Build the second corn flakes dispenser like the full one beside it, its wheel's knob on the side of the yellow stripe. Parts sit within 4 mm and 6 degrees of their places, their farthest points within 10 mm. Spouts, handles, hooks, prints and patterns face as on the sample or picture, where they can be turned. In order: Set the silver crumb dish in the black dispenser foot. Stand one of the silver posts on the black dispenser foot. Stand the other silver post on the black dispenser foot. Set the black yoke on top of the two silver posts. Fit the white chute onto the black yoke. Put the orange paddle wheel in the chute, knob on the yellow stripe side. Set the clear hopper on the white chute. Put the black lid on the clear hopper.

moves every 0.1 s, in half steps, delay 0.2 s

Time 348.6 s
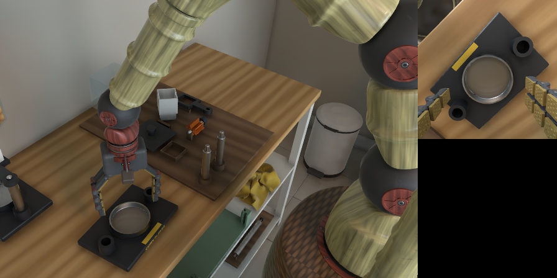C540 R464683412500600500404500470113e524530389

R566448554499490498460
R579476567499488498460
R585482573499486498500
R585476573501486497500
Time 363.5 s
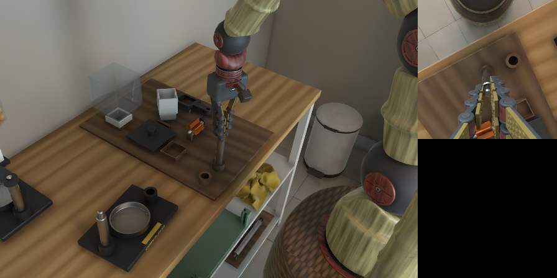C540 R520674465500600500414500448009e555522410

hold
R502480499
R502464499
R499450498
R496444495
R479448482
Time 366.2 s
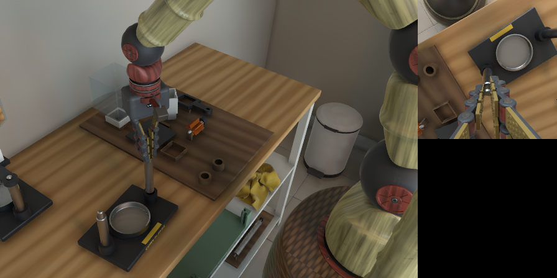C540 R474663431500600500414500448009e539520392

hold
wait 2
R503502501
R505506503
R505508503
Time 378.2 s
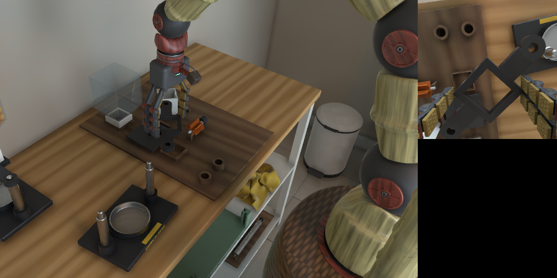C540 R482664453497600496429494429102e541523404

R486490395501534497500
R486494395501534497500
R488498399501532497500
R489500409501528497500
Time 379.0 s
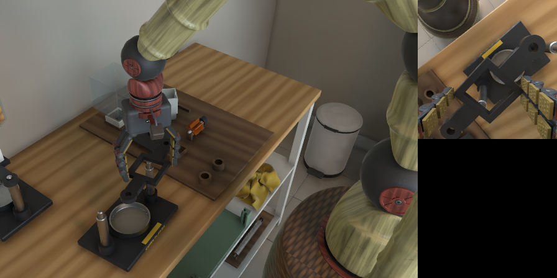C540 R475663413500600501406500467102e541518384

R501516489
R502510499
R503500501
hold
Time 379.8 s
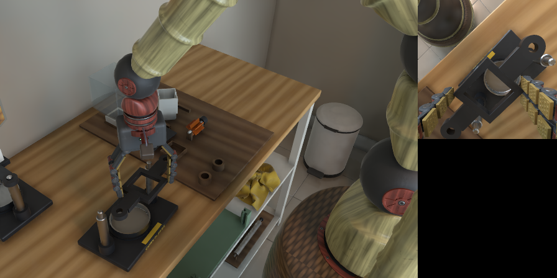C540 R474667409500600501404500471102e539519383

R504496505
hold
hold
hold
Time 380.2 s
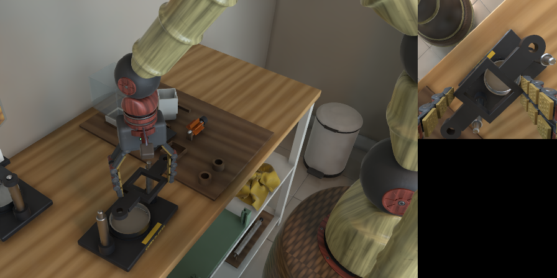C540 R474667409500600501404500471102e539519383

R491496503501502502500
R475496506
R463498508501502502500
R458500508
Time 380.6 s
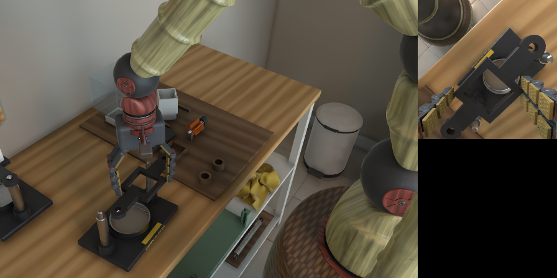C540 R471666410499600501404500472102e538520383

R466498507499502503500
R480498504
hold
R502496499501500502500
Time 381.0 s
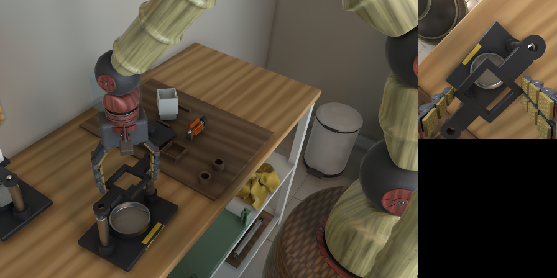C540 R464667411499600500404499473102e533522385

hold
hold
hold
R501500502
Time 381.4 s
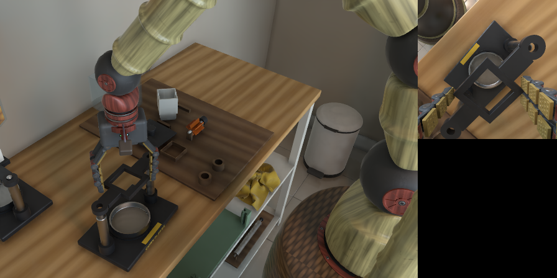C540 R464667411498600501404498473102e533522385

R503504501
R502508499
R502508499
R504508499
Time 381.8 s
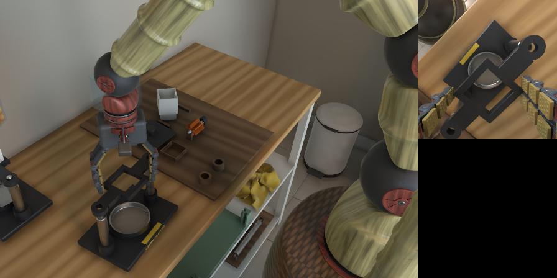C540 R464669412498600501404499473102e532523385

R504508501
R504510499
R502510499
R502510499
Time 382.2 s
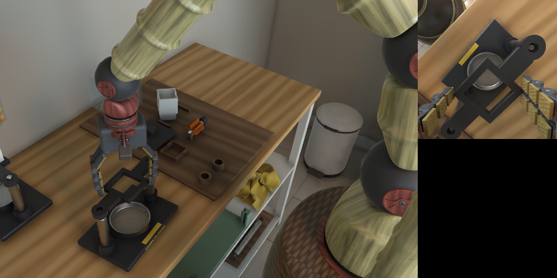C540 R464671411498600501404498473102e531524386

R504510499
R506510498
R506512498
R508518497
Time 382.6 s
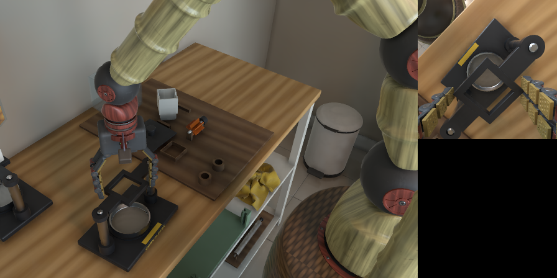C540 R463672411498600501404499473102e530525386

R503498501500500500500
hold
hold
R502494499
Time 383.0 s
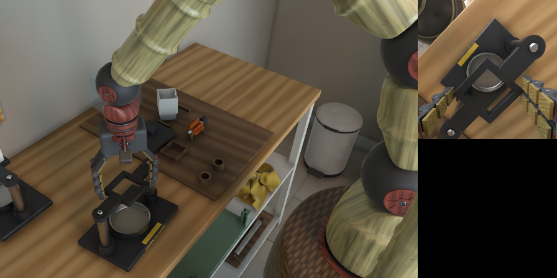C540 R463673412498600501404499473102e530525386

hold
hold
R502494499500500500514
hold
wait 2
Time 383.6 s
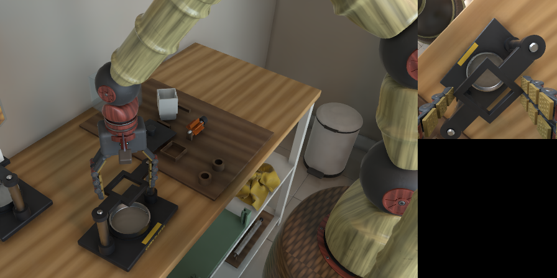C540 R463673411498600501404499473102e530525386

hold
R504498501
R504496501
R504484501
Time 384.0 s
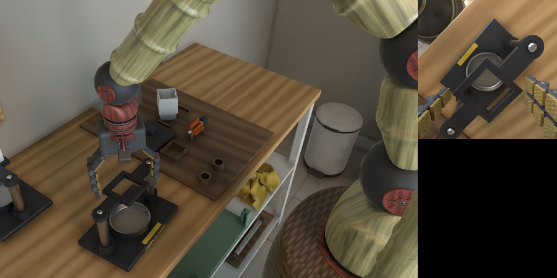C540 R463672411498600501404499473116e530525386

R504470501
R505458509500496500500
R506454519500492500500
R506462542500484500500
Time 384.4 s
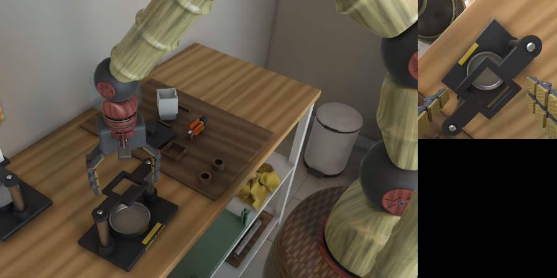C540 R464667412498600501404499472116e533522385

R509478566499476498500
R511494585499470498500
R514502592500466500468
R515506596502464499500
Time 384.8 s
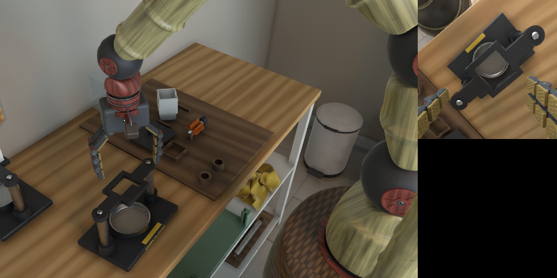C540 R465662422499600501409499459116e534522390

R515508596502462499500
R515508596502462499500
R516508598502464499500
R516510598502464499500
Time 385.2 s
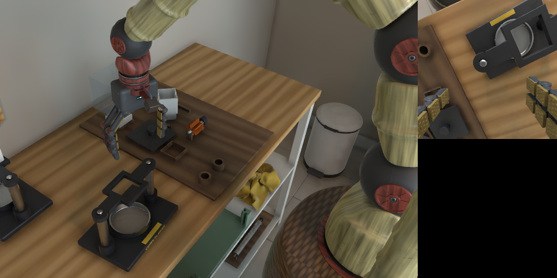C540 R468665446499600500426499433115e533526401

R516510598503462501500
R513508597503462501500
R515508596502464499500
R515508596502464499500
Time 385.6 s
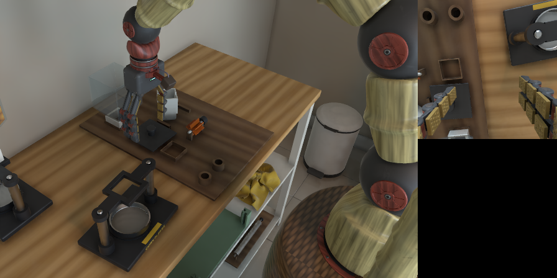C540 R470667465499600500445499416088e532532413

R514508599503462501500
R514508599503462501500
R515510596502464499500
R515510596502464499500
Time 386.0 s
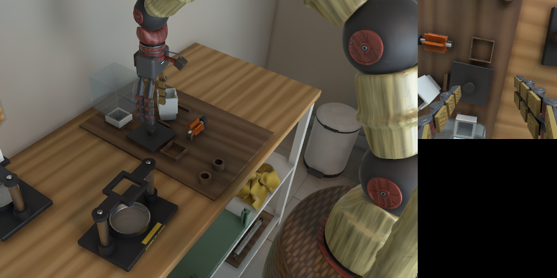C540 R473670487499600500471500404084e531540425

R514510594502462499500
R513508590503464501500
R511508583503468501500
R510506568502474499500
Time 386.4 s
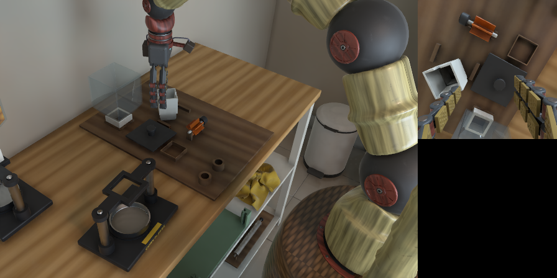C540 R476672508500600500499500400084e531550437

R507502554502478499500
R506500536503484501500
R505498522503490501500
R503498509
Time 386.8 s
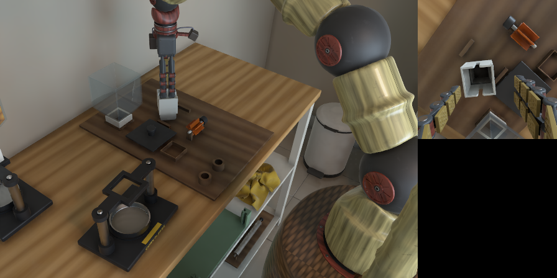C540 R478674522500600500518500402084e531558444

R501498502500500500500
hold
hold
hold
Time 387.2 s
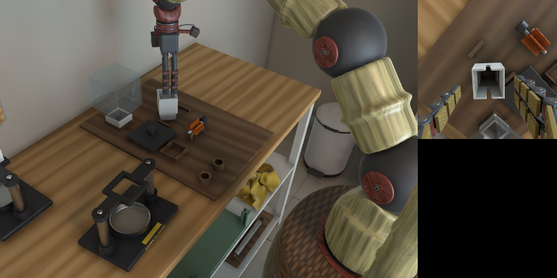C540 R479675525500600500521500402084e531560445

hold
R501494496
R500494494
hold
hold
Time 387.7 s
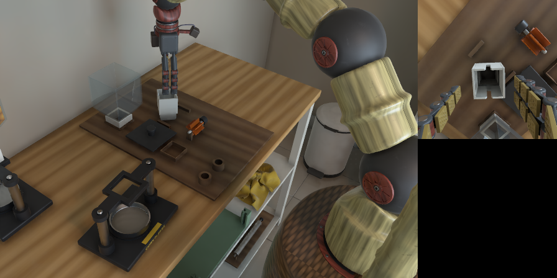C540 R478674525500600500521500402084e531559445

hold
R501514496
R501532496
R503548495
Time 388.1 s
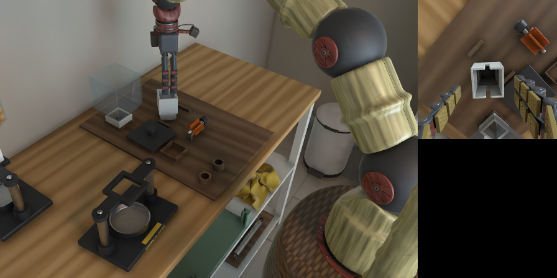C540 R478674524500600500521500402084e531560445

R501550497500502500467
R503542497
R501524497
R501508497
